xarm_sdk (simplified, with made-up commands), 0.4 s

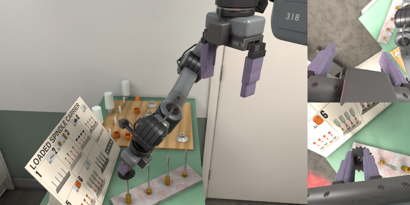R 506 -262 171, 19 -46 -86, -92 -38 0, 21. L 392 -3 538, 0 0 -100, 0 -100 0, 94. Base. Camera 757 310 738, -47 -74 -47, -84 54 -1
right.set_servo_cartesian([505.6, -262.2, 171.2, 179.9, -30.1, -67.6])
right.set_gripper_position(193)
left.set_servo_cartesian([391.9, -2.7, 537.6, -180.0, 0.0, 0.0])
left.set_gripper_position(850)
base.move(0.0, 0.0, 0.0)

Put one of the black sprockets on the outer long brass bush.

right.set_servo_cartesian([505.8, -261.2, 162.0, 180.0, -30.1, -67.6])
right.set_gripper_position(104)
left.set_servo_cartesian([392.0, -2.6, 537.7, -180.0, 0.0, 0.0])
base.move(0.1, 0.2, 0.0)
